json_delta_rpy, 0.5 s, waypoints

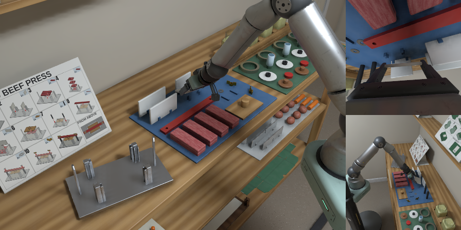R 434 -476 80, 29 -57 -77, 90 43 3, 92. Base. Camera 624 676 892, -7 -77 -63, -99 10 -1

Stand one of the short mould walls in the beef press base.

{"arm": {"position": {"x": -5.1, "y": 4.4, "z": 16.3}, "rotation": {"roll": 8.6, "pitch": -9.6, "yaw": -16.1}, "grip": 0.74}, "base": {"forward": -0.1, "left": 0.0, "turn_left": 0.0}}
